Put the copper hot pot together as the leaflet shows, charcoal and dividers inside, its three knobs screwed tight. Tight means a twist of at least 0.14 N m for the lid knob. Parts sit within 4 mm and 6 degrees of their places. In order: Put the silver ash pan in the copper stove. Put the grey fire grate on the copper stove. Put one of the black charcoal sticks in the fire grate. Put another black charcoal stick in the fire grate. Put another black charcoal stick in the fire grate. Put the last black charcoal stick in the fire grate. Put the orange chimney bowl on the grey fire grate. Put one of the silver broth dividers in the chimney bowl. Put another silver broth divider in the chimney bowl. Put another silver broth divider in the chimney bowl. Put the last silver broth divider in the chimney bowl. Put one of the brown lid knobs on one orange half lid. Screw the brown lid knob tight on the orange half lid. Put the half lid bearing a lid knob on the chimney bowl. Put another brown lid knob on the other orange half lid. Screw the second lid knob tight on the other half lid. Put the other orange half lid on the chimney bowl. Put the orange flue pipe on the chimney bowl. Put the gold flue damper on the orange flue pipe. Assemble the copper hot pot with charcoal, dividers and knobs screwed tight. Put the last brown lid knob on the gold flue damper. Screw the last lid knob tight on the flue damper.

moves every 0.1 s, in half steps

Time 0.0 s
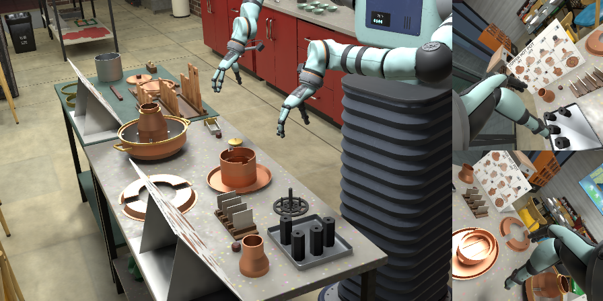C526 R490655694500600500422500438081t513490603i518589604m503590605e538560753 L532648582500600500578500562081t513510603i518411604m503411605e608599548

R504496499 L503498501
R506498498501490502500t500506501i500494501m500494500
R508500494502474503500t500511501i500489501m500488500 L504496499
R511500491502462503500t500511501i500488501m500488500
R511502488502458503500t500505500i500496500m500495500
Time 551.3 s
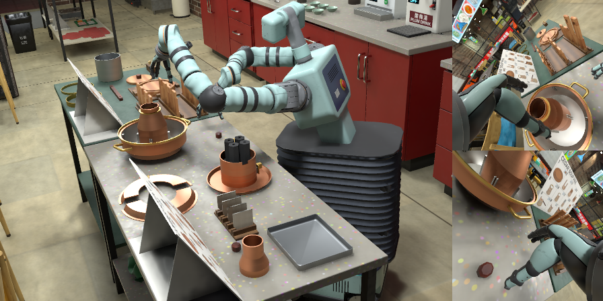C526 R468713771500600501405500532081t513489603i518589604m504590605e510672839 L429657736500600501564501424081t513511603i518411604m503410606e477655672

B522477499
B515484499
hold
hold
hold
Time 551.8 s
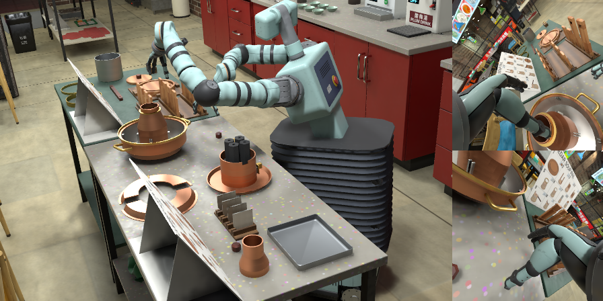C526 R464713783500600500405500533081t513489603i518589604m504590605e506671848 L425657748500600501564500423081t513511603i518411604m503410606e474655680

hold
hold
hold
hold
hold
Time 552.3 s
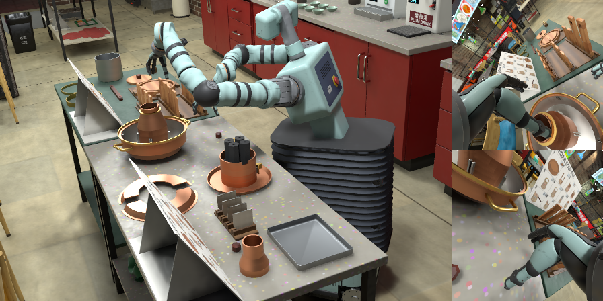C526 R464714783500600500405500533081t513489603i518589604m504590605e506672848 L425658749501600500564500423081t513511603i518411604m503410606e473655680

hold
hold
hold
hold
hold
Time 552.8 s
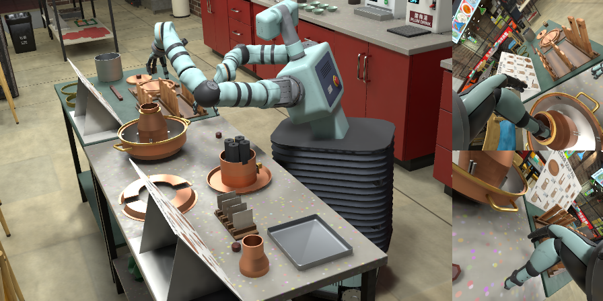C526 R464714783500600500405500533081t513489603i518589604m504590605e506672848 L425658748501600500564500423081t513511603i518411604m503410606e473655680

hold
hold
hold
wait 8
B495505500
B485515501
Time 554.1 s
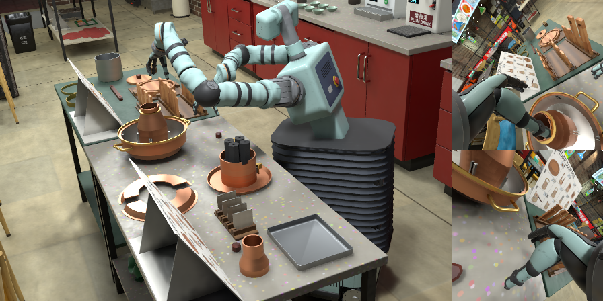C526 R464714782500600499405501533081t513489603i518589604m504590605e507672847 L425658747501600500564499423081t513511603i518411604m503410606e474655679

B477523501
B475525501
B480520501
hold
hold
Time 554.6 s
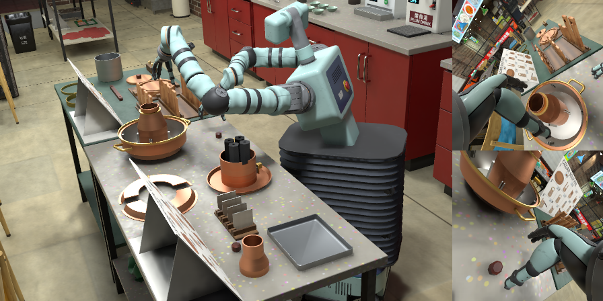C526 R470713767500600501405500532081t513489603i518589604m504590605e512672833 L431657732500600501565501424081t513511603i518411604m503410606e479655666

hold
hold
hold
hold
hold
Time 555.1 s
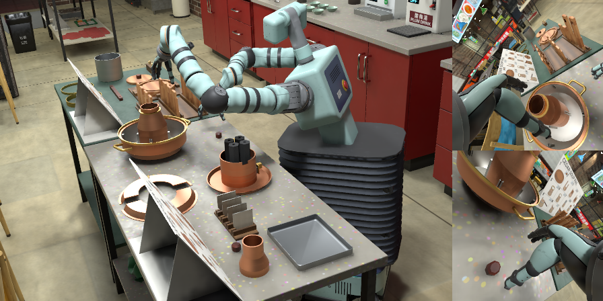C526 R470713768500600500405500532081t513489603i518589604m504590605e512672833 L431657733500600501564500424081t513511603i518411604m503410606e480655665

hold
hold
hold
hold
hold
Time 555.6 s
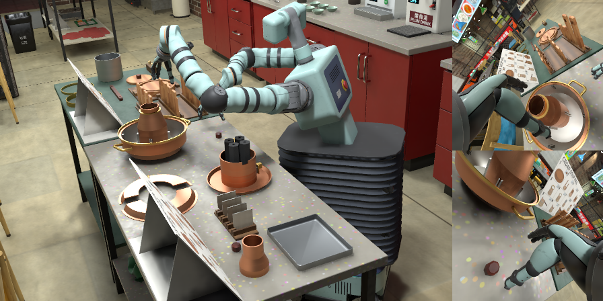C526 R469714768500600500405500532081t513489603i518589604m504590605e512672833 L431658733500600501564500424081t513511603i518411604m503410606e480655666

hold
B502498500
B509490499
B518479499
B524473499
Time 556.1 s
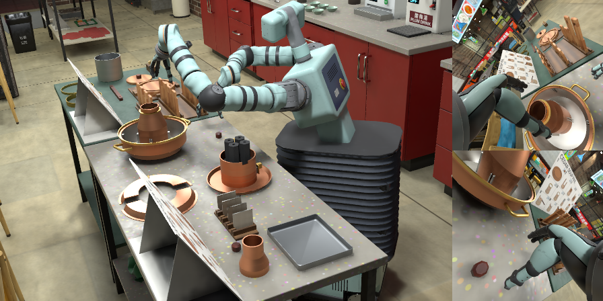C526 R467713776500600500405500532081t513489603i518589604m504590605e510672840 L428658741500600501564500423081t513511603i518411604m503410606e477655672

B523475498
B514485498
hold
hold
hold
